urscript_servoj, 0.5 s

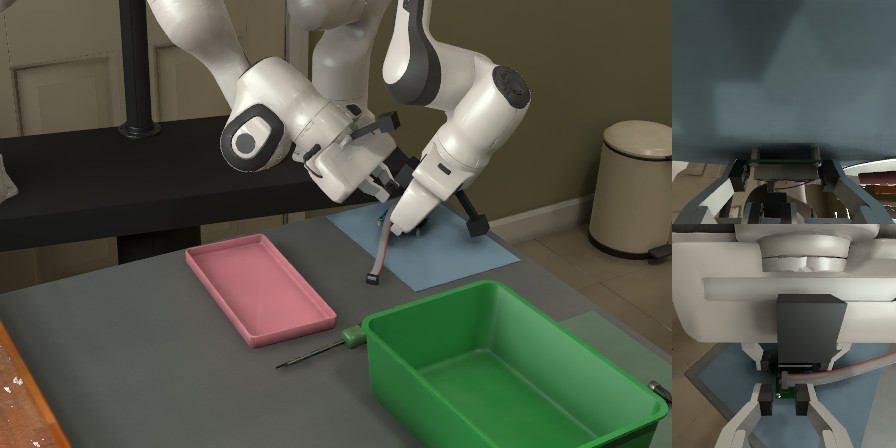R joints 72 50 -23 100 -5 -22 -156, 527 270 50, 57 60 -56, 72 -69 0, 19. L joints -31 26 33 120 9 59 -138, 567 293 18, -35 -36 -87, 72 -69 0, 60. Camera 1922 -332 799, -83 31 -47, 33 94 3
servoj([1.2487, 0.8740, -0.3989, 1.7455, -0.0793, -0.3913, -2.7219]) # right
rq_move(195) # right
servoj([-0.5461, 0.4576, 0.5834, 2.0938, 0.1568, 1.0241, -2.4058]) # left
rq_move(64) # left

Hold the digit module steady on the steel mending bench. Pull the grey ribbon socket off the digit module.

servoj([1.2255, 0.9338, -0.3864, 1.6697, -0.0839, -0.3803, -2.7114]) # right
servoj([-0.5457, 0.4571, 0.5836, 2.0928, 0.1566, 1.0250, -2.4051]) # left
rq_move(146) # left
